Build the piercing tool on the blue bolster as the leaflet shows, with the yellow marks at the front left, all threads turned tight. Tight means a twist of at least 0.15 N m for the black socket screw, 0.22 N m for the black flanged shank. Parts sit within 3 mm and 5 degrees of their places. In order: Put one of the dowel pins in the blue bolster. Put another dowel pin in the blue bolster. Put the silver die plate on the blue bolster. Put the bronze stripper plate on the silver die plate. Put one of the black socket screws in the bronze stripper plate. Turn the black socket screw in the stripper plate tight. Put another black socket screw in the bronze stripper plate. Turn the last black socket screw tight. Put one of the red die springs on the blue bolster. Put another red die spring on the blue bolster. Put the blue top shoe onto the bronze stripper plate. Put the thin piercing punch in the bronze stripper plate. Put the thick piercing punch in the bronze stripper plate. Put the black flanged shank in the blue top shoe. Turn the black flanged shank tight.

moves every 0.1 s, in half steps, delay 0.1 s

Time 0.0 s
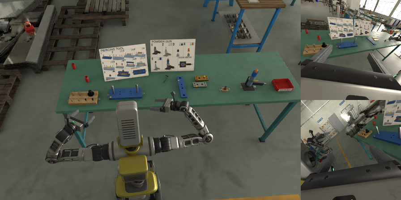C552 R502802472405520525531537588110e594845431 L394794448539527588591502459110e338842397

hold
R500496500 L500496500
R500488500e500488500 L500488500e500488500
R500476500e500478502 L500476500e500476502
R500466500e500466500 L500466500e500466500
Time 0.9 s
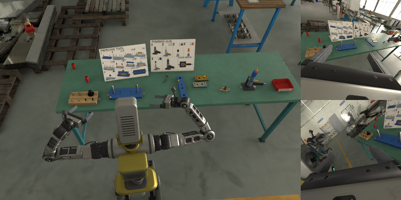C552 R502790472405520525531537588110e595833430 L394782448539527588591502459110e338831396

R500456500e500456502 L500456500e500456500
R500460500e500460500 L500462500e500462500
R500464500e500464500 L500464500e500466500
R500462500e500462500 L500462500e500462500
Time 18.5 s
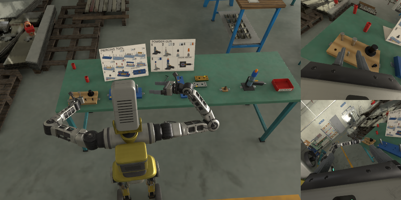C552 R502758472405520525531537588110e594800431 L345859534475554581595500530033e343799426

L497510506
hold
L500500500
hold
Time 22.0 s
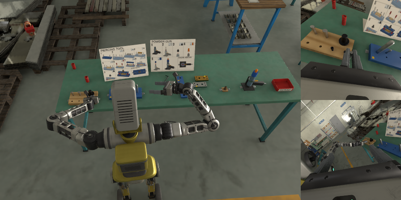C552 R502758472405520525531537588110e594800431 L382853532488554583599500515008e346797434

L607494512498514500500
L606498522498514500500
L606498530500514500500
L603502538500514500500
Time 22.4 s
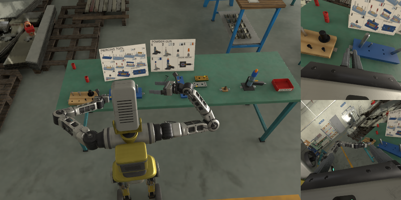C552 R502758472405520525531537588110e594800431 L405851534497555584600500504008e354798445

L598504545500514498500e563502560
L593508553500514498500
L589508559500514500500
L587512562500514500500
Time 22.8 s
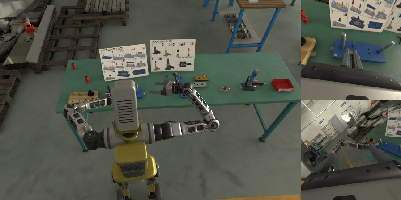C552 R502758472405520525531537588110e594800431 L427852544505555584600499494008e368799459

L582512564500514500500
L574512563500512500500
L565512558502510500500
L552510547502508500500
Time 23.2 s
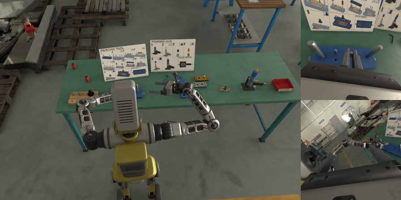C552 R502758472405520525531537588110e594800431 L445855558514555582599500484008e386801468

L537512536500506500500
L522524524500504500500
L513538513
L505536507500502500500
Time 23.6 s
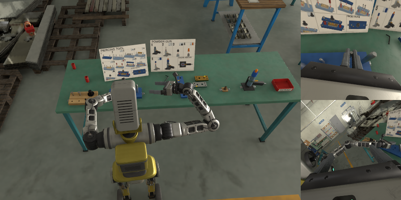C552 R502758472405520525531537588110e594800431 L454858566517555582598500479008e398804471

L500526502
L500512500
L500504500
hold
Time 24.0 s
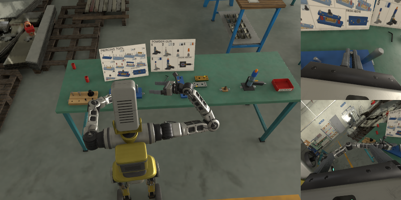C552 R502758472405520525531537588110e594800431 L455864567518555582598500478008e401808471

hold
L500508500
L500516502502500500500
L500520502
L500516502
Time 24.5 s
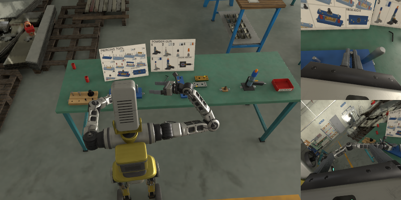C552 R502758472405520525531537588110e594800431 L455866567518554582598500478008e401809471

L500512500
L500508500
L500506500
hold
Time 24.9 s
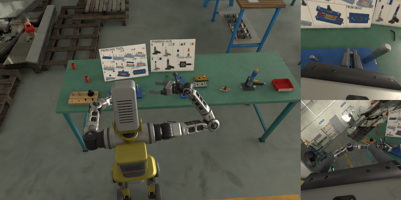C552 R502758472405520525531537588110e594800431 L455869567518554582598500478008e403811470

L500502500
hold
L500500500
L500506500
L500514500
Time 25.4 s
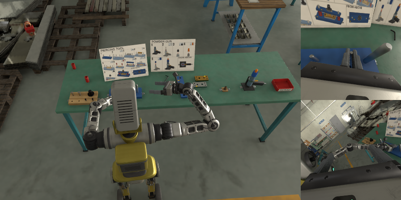C552 R502758472405520525531537588110e594800431 L455869567518554582598500478008e403812470

L500516500
L500510500
L500504500
hold
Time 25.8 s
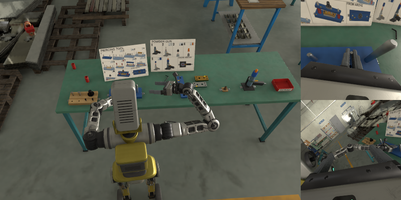C552 R502758472405520525531537588110e594800431 L455872567518554582598500478008e404813470

hold
L500502500500500500515
L500500500
hold
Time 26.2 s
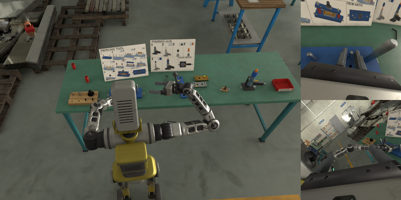C552 R502758472405520525531537588110e594800431 L455872567518554582598500478023e404814470

hold
hold
L497484494
L496466484
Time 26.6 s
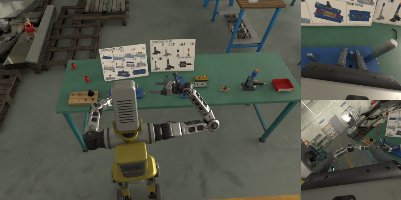C552 R502758472405520525531537588110e594800431 L455872567518554582598500478023e404813470

L493446471
L492436461
L487434447
L482440430500500500540
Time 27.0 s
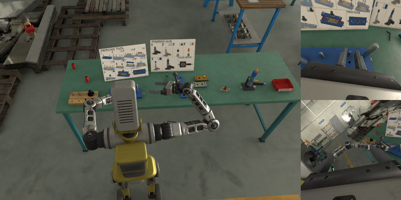C552 R502758472405520525531537588110e594800431 L453859560518554582598500478023e394807470

L479446424500500500540
L479450424500500500537e442464478
L482458434e452466479
L485468446
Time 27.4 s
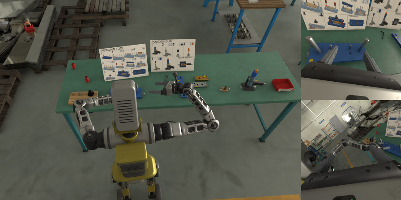C552 R502758472405520525531537588110e594800431 L449848543518553583598500479078e379799466

L489480463
L494488477
L499494490
hold
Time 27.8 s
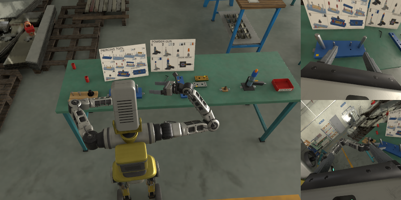C552 R502758472405520525531537588110e594800431 L447844536518554582598500478078e373795463

hold
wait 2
B501500497
B504500491
B507500483
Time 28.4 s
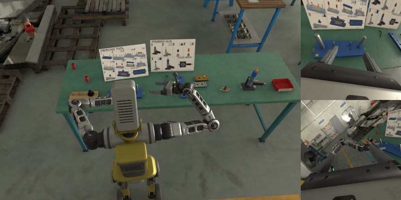C552 R502758472405520526532537588110e594800431 L448843536519554582598500478078e373795463

B510500476
B512500470
B514499464
L502500500 B517499458
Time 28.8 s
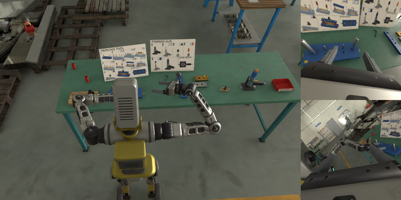C552 R508758473408520533538537585110e596800426 L458843542525554581596500470078e378795473

R502500500 B520499453
B522499447
B523499442
L502500500 B525499437
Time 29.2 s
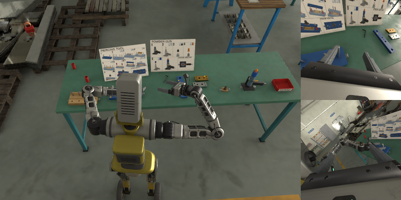C552 R519758476414520546551537578110e599800416 L481843551537554576590500456078e390795494

B527498432
B529498428
R502502500 B531498425
B532498423
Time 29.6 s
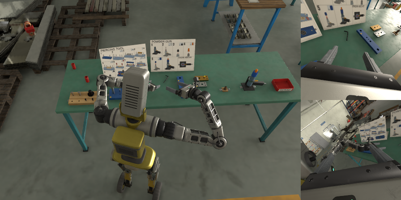C552 R535758475425520563566537566110e600800401 L513843557552554567579500439078e412795519

B532498420
B533497418
R500500498 B534497416
B534497416
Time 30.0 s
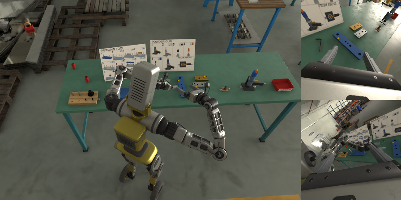C552 R552758471443520580580537548110e598801383 L551843556566554552562500421078e443795543

B534497416
B534498416
L500500498 B534498416
B533497418
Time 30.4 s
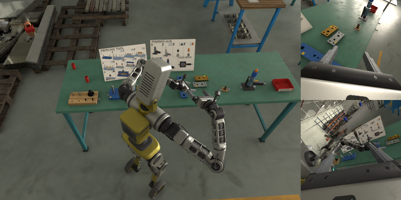C552 R569758462465520592589537526110e591801366 L590844544577554533540500408078e482795560

B532497420
B531498422
B530498425
B529498429
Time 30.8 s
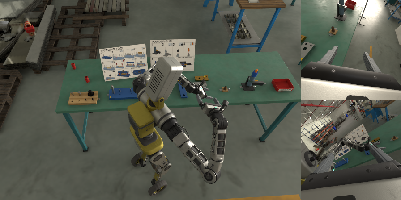C552 R583758450488520597593537504110e581801351 L622844524583554514516500401078e522795566

B527498433
B525499438
B523499442
B521499447
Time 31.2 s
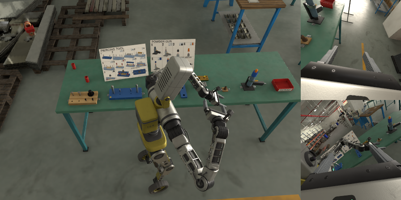C552 R591758438508520598592537485110e569801341 L645844503584554497496500400078e556795563

L500500502 B519499453
B517500459
B515500465
B512500471
